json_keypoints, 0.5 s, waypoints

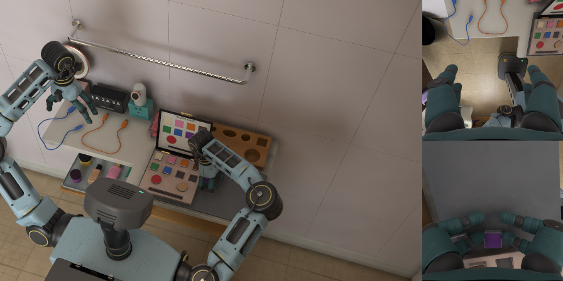R 481 -141 11, -4 -29 -96, -99 12 0, 18, tips 19 -18 108, 19 16 107, -19 20 109, -19 -20 109. L 393 309 321, 0 0 -100, 0 -100 0, 112, tips 19 66 131, 19 -66 131, -19 -66 131, -19 66 131. Base. Camera -403 -338 1525, 57 15 -81, 32 -94 6
{"right": {"points": [485.1, -105.8, 126.2, 499.7, -142.9, 11.4, 461.8, -138.3, 11.5], "thumb": [18.6, -18.0, 107.6], "index": [18.6, 16.5, 107.0], "middle": [-18.6, 20.5, 108.7], "ring": [-18.6, -19.8, 108.7]}, "left": {"points": [392.8, 309.3, 441.2, 392.6, 243.3, 321.3, 392.6, 375.0, 321.1], "thumb": [18.6, 66.1, 131.0], "index": [18.6, -66.1, 131.0], "middle": [-18.6, -66.1, 131.0], "ring": [-18.6, 66.1, 131.0]}, "base": [0.0, 0.0, 0.000]}

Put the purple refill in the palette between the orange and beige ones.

{"right": {"points": [481.2, -78.0, 150.9, 482.2, -115.4, 35.1, 447.8, -94.3, 35.0], "thumb": [18.6, -18.5, 108.9], "index": [18.6, 18.3, 109.0], "middle": [-18.6, 18.5, 108.7], "ring": [-18.6, -18.8, 108.7]}, "left": {"points": [392.7, 309.1, 441.2, 392.5, 243.2, 321.3, 392.5, 374.9, 321.2]}, "base": [0.2, 0.0, 0.000]}
